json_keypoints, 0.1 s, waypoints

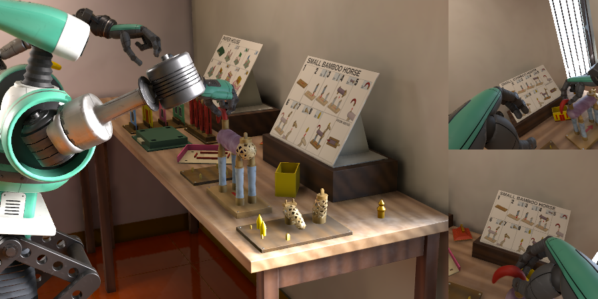R 573 51 231, 33 40 -85, 94 -9 32, 10, tips 17 34 124, 23 61 125, 7 57 125, -10 43 56, -22 41 51. L 432 286 363, 30 -47 -83, -87 22 -44, 39, tips 15 -20 124, 24 -74 125, 6 -74 125, -10 -41 66, -21 -39 60. Base. Camera -85 -1596 635, 36 89 -28, 93 -38 -3
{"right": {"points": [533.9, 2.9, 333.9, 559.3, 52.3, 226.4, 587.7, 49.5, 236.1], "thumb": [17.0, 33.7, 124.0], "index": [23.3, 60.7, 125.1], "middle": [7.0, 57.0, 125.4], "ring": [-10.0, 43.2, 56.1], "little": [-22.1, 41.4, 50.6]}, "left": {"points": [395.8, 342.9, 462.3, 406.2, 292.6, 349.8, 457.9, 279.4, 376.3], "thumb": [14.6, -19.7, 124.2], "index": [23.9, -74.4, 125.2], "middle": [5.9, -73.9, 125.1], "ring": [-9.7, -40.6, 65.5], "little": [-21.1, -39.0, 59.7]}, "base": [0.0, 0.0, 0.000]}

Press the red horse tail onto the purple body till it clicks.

{"right": {"points": [532.9, 2.9, 338.4, 556.2, 52.6, 230.3, 589.2, 49.1, 241.4], "thumb": [17.1, 31.3, 123.6], "index": [23.4, 64.1, 125.2], "middle": [7.1, 60.5, 124.9], "ring": [-10.1, 43.4, 56.1], "little": [-21.8, 41.4, 50.5]}, "left": {"points": [395.8, 342.1, 461.8, 406.4, 292.1, 349.3, 457.7, 278.8, 375.6], "thumb": [14.7, -20.5, 124.3], "index": [23.8, -74.5, 125.2], "middle": [5.9, -73.2, 125.1], "ring": [-9.7, -40.6, 65.3], "little": [-21.4, -39.0, 58.7]}, "base": [0.4, 0.0, 0.000]}
